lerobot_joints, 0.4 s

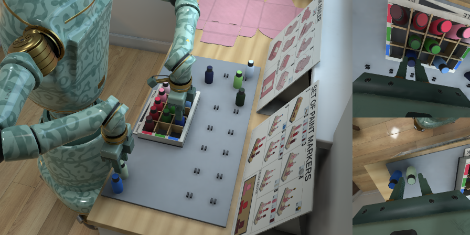R joints 122 83 -119 135 111 -95 81, 375 -341 76, 0 0 -100, 0 100 0, 36. L joints 107 -9 -101 73 124 -94 109, 489 -112 82, 0 -1 -100, 0 100 -1, 20. Torso joints 197. Base. Camera 718 -927 983, -19 65 -74, 96 28 -1
{"right_j1.pos": 121.9, "right_j2.pos": 82.8, "right_j3.pos": -119.1, "right_j4.pos": 135.2, "right_j5.pos": 111.1, "right_j6.pos": -95.3, "right_j7.pos": 81.4, "right_grip.pos": 32, "left_j1.pos": 107.4, "left_j2.pos": -8.8, "left_j3.pos": -101.5, "left_j4.pos": 73.2, "left_j5.pos": 124.3, "left_j6.pos": -94.5, "left_j7.pos": 109.5, "left_grip.pos": 18, "t1.pos": 197.4, "forward.pos": 0.0, "left.pos": 0.0, "turn_left.pos": 0.0}

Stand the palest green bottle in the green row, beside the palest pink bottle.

{"right_j1.pos": 121.9, "right_j2.pos": 82.5, "right_j3.pos": -119.1, "right_j4.pos": 135.3, "right_j5.pos": 111.1, "right_j6.pos": -95.6, "right_j7.pos": 81.9, "right_grip.pos": 15, "left_j1.pos": 107.2, "left_j2.pos": -8.8, "left_j3.pos": -101.5, "left_j4.pos": 73.0, "left_j5.pos": 124.2, "left_j6.pos": -94.4, "left_j7.pos": 109.3, "left_grip.pos": 32, "t1.pos": 197.2, "forward.pos": 0.1, "left.pos": 0.0, "turn_left.pos": 0.0}
